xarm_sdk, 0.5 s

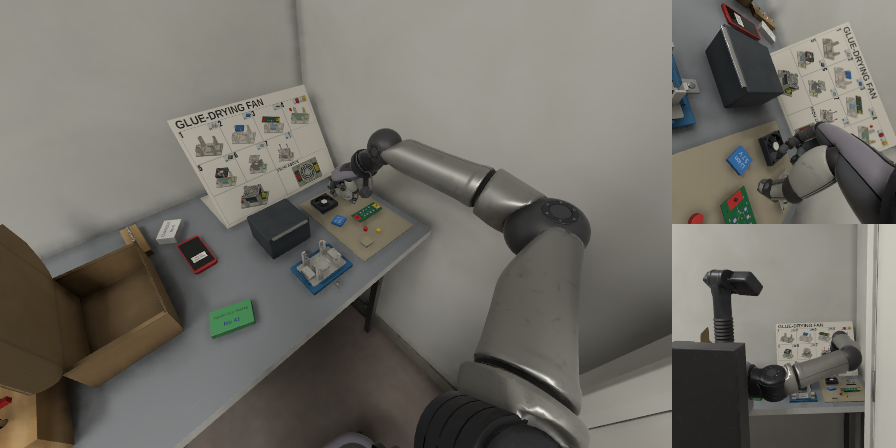R 587 -302 97, 10 -14 -99, 84 55 1, 28, tips 13 12 105, 13 67 106, 5 37 63, -8 34 56. Base. Head -27 44. Camera 123 -40 514, 64 -33 -70, -46 -89 0
arm.set_servo_cartesian([586.9, -301.9, 97.0, 179.7, 9.9, 123.0])
arm.set_gripper_position(291)
arm.move_thumb(12.6, 11.6, 104.6)
arm.move_index(12.5, 67.0, 105.6)
arm.move_middle(4.8, 36.7, 62.7)
arm.move_ring(-8.5, 33.6, 55.7)
base.move(0.0, 0.0, 0.0)
head.move(-27.3, 44.1)

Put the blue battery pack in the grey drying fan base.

arm.set_servo_cartesian([593.0, -290.0, 27.5, 180.2, 9.9, 124.0])
arm.set_gripper_position(294)
arm.move_thumb(12.8, 11.9, 104.6)
arm.move_index(12.9, 66.5, 105.3)
arm.move_middle(4.7, 36.7, 62.2)
arm.move_ring(-8.7, 33.6, 55.5)
base.move(0.0, -0.1, 0.0)
